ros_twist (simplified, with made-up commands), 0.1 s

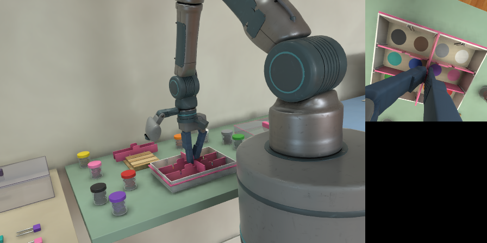R 457 43 50, -3 2 -100, 9 100 1, 2. Base. Camera -428 563 482, 84 -47 -28, -51 -85 -10

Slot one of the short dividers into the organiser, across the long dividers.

twist: {linear: {x: 0.001, y: 0.003, z: -0.037}, angular: {x: 0.00, y: 0.00, z: 0.00}}
gripper: {position: 0.000}
cmd_vel: {linear: {x: 0.000, y: 0.000}, angular: {z: 0.00}}
